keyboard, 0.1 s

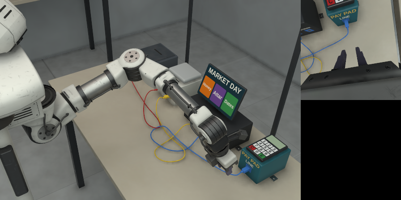R 243 887 772, 30 94 18, 52 0 -86, 30. Base. Camera 1006, 0 61 79, 100 0 0

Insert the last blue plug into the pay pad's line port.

esc
